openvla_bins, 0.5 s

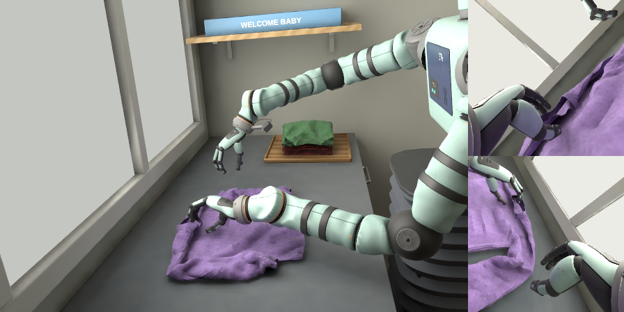R -9 35 1216, 8 94 32, -94 18 -28, 31, tips 13 18 105, 18 61 105, 3 62 105. L -77 162 1011, -55 68 48, 75 66 -6, 32, tips 13 -17 104, 17 -62 105, 4 -61 105. Base. Camera 1290, -9 -94 -32

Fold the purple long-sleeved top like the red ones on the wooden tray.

128 128 128 128 128 128 100 128 128 128 128 128 128 128 128 128 111 133 134 132 125 137 100 128 128 128 128 128 128 128 128 128 128 128 128
